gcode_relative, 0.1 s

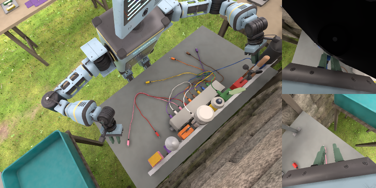R 443 -468 138, 38 -31 -87, -63 -78 0, 26. L 618 455 184, 51 1 -86, 1 -100 0, 13. Base. Camera 681 -302 972, -40 14 -90, 61 78 -16

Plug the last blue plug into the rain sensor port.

T2 G91 G1 X0.0 Y0.0 Z0.0 A0.0 B0.2 C0.0 S27.7
M100 (base) -0.4 0.0 0.1
